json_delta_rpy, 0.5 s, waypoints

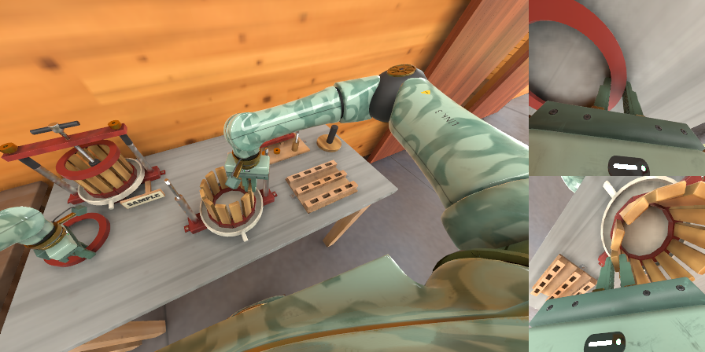R 440 -84 943, 0 0 -100, 41 91 0, 11. L 468 462 793, -2 -1 -100, -81 -58 2, 21. Base. Camera 131 -24 1388, 59 -20 -78, -32 -95 0

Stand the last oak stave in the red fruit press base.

{"right": {"position": {"x": 0.3, "y": 0.0, "z": -1.5}, "rotation": {"roll": 0.0, "pitch": 0.0, "yaw": -0.1}, "grip": 0.25}, "left": {"position": {"x": 0.1, "y": -0.3, "z": 0.4}, "rotation": {"roll": -0.1, "pitch": 0.2, "yaw": -0.2}, "grip": 0.00}}
